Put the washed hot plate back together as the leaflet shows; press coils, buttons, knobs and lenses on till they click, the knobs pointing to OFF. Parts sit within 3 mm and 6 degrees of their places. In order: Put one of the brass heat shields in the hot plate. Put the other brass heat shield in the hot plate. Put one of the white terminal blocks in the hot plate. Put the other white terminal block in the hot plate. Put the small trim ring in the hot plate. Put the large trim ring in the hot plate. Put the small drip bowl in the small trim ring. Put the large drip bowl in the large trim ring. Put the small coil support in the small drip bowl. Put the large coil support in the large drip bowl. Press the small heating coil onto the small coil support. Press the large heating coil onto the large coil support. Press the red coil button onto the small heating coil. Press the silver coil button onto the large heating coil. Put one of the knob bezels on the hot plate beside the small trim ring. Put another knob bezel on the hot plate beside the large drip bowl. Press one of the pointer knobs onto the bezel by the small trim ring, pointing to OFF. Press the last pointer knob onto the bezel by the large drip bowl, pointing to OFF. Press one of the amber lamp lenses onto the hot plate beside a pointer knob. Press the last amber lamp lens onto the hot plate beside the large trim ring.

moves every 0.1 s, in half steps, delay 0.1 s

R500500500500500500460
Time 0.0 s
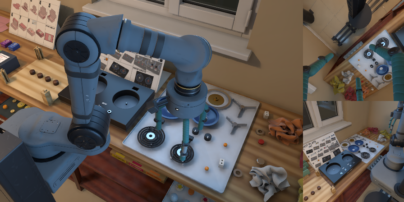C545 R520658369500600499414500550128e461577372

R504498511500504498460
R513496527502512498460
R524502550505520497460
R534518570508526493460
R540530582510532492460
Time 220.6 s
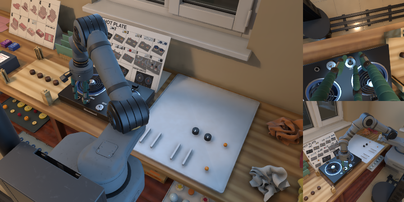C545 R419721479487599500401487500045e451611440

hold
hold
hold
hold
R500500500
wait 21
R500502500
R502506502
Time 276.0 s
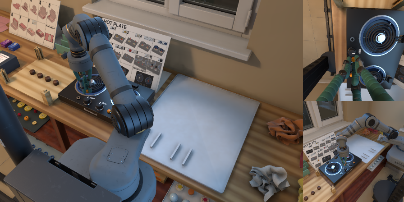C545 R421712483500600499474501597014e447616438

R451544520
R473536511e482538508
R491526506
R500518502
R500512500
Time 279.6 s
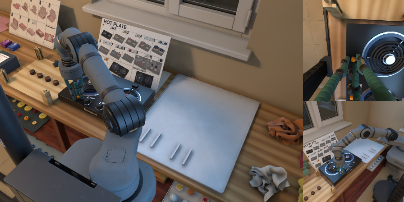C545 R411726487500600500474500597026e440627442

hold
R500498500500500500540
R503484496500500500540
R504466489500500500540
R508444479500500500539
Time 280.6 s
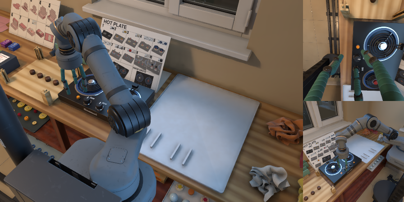C545 R416701477499600501474499597070e448607431

R515438468
R511456476
R505472485
R504482491
hold
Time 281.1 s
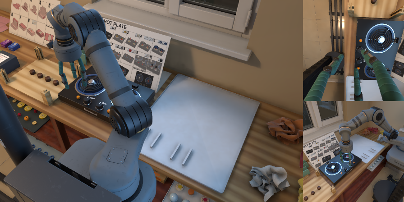C545 R418690471500600500474500597069e452599425

hold
R500500500
hold
hold
hold
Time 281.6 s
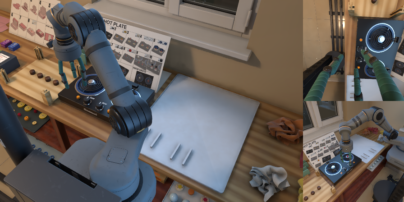C545 R418689471500600500474500597070e452599425

hold
hold
hold
hold
hold
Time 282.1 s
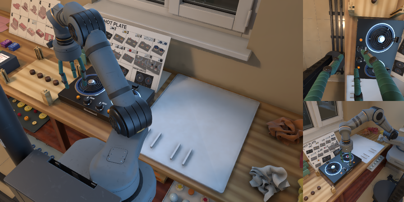C545 R418689471500600500474500597070e452599425

done
